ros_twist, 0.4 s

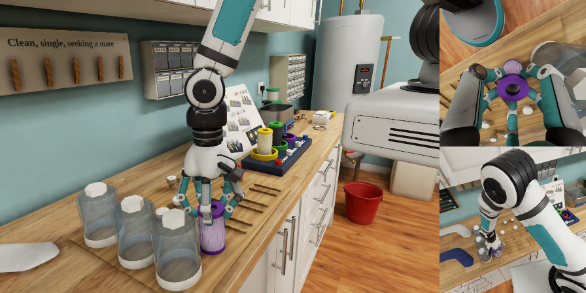R 378 308 105, 0 0 -100, 94 34 0, 53, tips 0 -35 147, 34 -11 147, 20 28 147, -20 28 147, -32 -11 147. Base. Camera 20 645 416, 66 -68 -33, -72 -69 -3

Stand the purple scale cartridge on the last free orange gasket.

twist: {linear: {x: 0.001, y: 0.001, z: 0.016}, angular: {x: 0.00, y: 0.00, z: 0.00}}
gripper: {position: 0.035}
thumb: {thumb_x: 0.000, thumb_y: 0.056, thumb_z: -0.027}
index: {index_x: -0.074, index_y: 0.024, index_z: -0.041}
middle: {middle_x: -0.045, middle_y: -0.059, middle_z: -0.043}
ring: {ring_x: 0.044, ring_y: -0.058, ring_z: -0.045}
little: {little_x: 0.073, little_y: 0.023, little_z: -0.043}
cmd_vel: {linear: {x: 0.000, y: 0.000}, angular: {z: 0.000}}
